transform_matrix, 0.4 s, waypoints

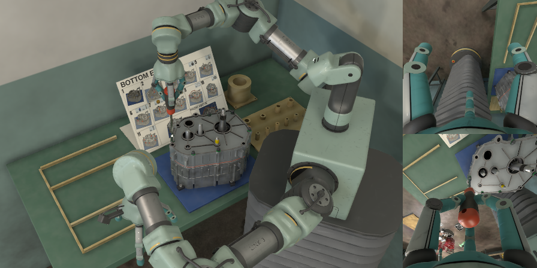R 521 -69 371, 0 0 -100, -100 3 0, 20, tips 0 -18 145, 14 8 144, -17 10 145. L 409 369 312, 0 0 -100, 98 -19 0, 142, tips 0 82 146, 71 -41 147, -71 -41 147. Base. Camera 53 927 1295, 24 -67 -70, -94 -35 0
right matrix: -0.031 -1.000 -0.001 0.521 -1.000 0.031 -0.002 -0.069 0.002 0.001 -1.000 0.371; gripper: 0.020; thumb: 0.000 -0.018 0.145; index: 0.014 0.008 0.144; middle: -0.017 0.010 0.145
left matrix: 0.192 0.981 0.003 0.409 0.981 -0.192 -0.005 0.369 -0.004 0.004 -1.000 0.312; gripper: 0.142; thumb: 0.000 0.082 0.146; index: 0.071 -0.041 0.147; middle: -0.071 -0.041 0.147
base: 0.000 0.000 0.000

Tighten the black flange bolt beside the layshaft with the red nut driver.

right matrix: -0.547 -0.837 0.002 0.522 -0.837 0.547 -0.002 -0.069 0.000 -0.003 -1.000 0.371; gripper: 0.007; thumb: 0.000 -0.009 0.141; index: 0.005 0.003 0.140; middle: -0.005 0.003 0.139
left thumb: 0.000 0.082 0.147
